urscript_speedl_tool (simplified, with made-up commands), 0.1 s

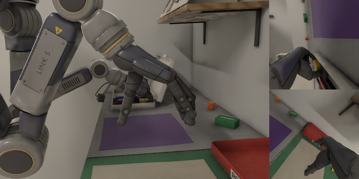R 29 141 387, 0 100 0, 100 0 6, 96, tips 15 -12 123, 21 106 124, 4 106 125, -13 107 122, -28 104 102. L 28 243 883, 32 66 68, -90 -1 44, 29, tips 15 -16 125, 15 -77 126, 7 -44 69, -10 -40 62, -22 -40 55. Base. Camera 274, -1 22 98, 100 5 0

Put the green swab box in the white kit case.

right: speedl(in_tool([0.000, 0.000, 0.000, 0.00, 0.00, 0.00]), a=5)
right: rq_move(0)
right: set_thumb([0.000, 0.000, 0.000])
right: set_index([0.000, 0.000, 0.000])
right: set_middle([0.000, 0.000, 0.000])
right: set_ring([0.000, 0.000, 0.000])
right: set_little([0.000, 0.000, 0.000])
left: speedl(in_tool([-0.040, 0.005, -0.048, 0.00, 0.00, 0.00]), a=5)
left: rq_move(178)
left: set_thumb([0.000, 0.000, 0.000])
left: set_index([0.000, 0.000, 0.000])
left: set_middle([0.000, 0.000, 0.000])
left: set_ring([0.001, 0.000, 0.016])
left: set_little([0.001, -0.003, 0.010])
set_base([0.000, 0.000, 0.00])
